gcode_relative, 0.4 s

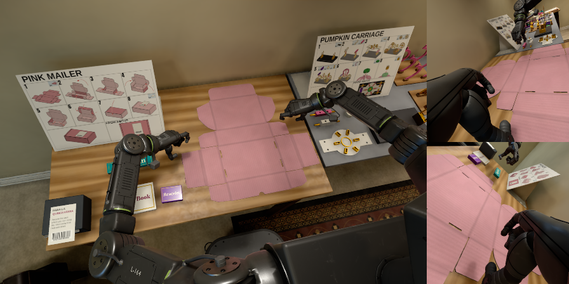R 555 -180 81, 2 14 -99, 15 98 14, 31, tips 12 9 91, 13 69 91, 5 37 62, -8 34 56, -18 33 50. L 492 252 113, -14 -43 -89, -63 74 -25, 31, tips 13 -9 91, 13 -69 91, 6 -37 63, -9 -33 55, -18 -33 50. Base. Camera 133 269 925, 41 -14 -90, -20 -98 6

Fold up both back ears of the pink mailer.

T2 G91 G1 X28.4 Y-36.9 Z-18.2 A7.4 B-7.2 C-12.7 S31.6
